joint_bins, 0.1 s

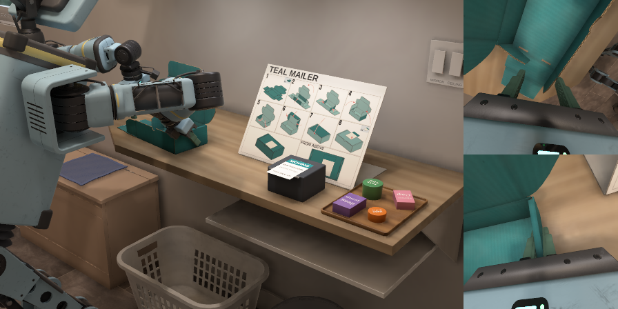R joints 118 28 -111 108 42 -72 99, 577 -113 22, 64 -5 -77, -7 -100 1, 9. L joints 110 29 -81 97 78 -92 -12, 538 112 87, 13 -2 -99, -97 -19 -13, 62. Torso joints 404. Base. Camera -672 -1470 738, 67 64 -38, 68 -73 -2

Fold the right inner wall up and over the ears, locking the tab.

128 128 128 128 128 128 128 0 127 130 130 131 129 127 142 110 128 128 128 128
